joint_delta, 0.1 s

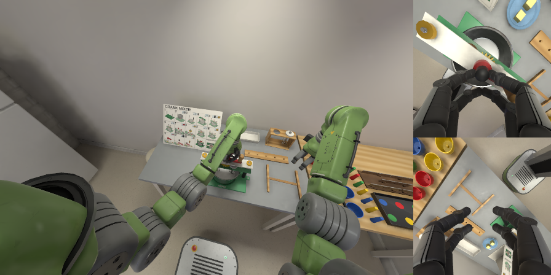R joints 17 0 91 25 112 157 -39, 521 -331 303, 0 1 -100, -70 72 0, 39, tips 18 -28 147, 18 27 147, -18 27 147, -18 -27 147. L joints -25 13 47 56 66 -155 -143, 527 -11 209, 0 0 -100, 58 -82 0, 18, tips 18 17 146, 18 -18 146, -18 -6 142, -18 6 142. Torso joints 835. Base. Camera 111 16 839, 64 14 -75, 22 -98 0

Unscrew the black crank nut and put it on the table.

R500500500500500500500501t500500500i500501500m500501500r500499500 L495500533448448556700485t500484494i500522491m500510496r500490495 B500500500
